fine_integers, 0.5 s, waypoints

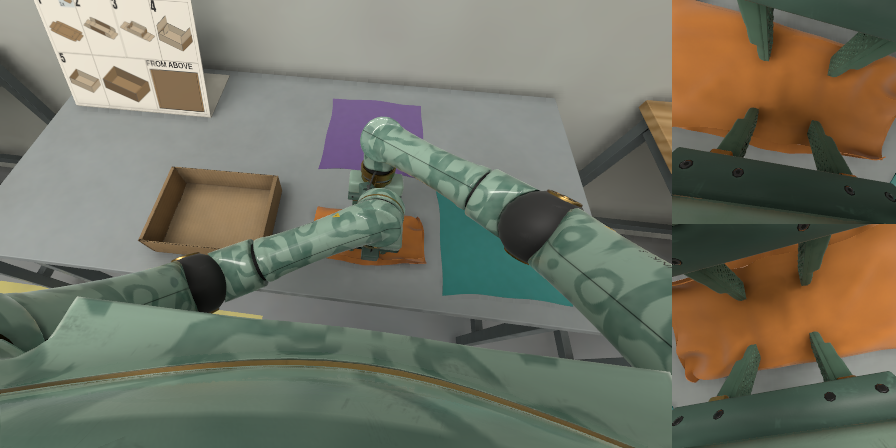R 443 -34 796, -27 0 -96, -1 100 0, 60. L 368 -33 795, 17 0 -99, 0 -100 0, 60. Base. Head 7 63. Camera 112 8 1400, 45 5 -89, 12 -99 0
44327,-3383,79603,189,-28651,34,6034,36824,-3289,79546,31285,79,2642,6027,0,0,0,1200,10994

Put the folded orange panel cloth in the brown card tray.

44267,-3451,79156,195,-28582,32,4967,36868,-3174,79160,31283,81,2518,4964,0,-18,0,1197,10994
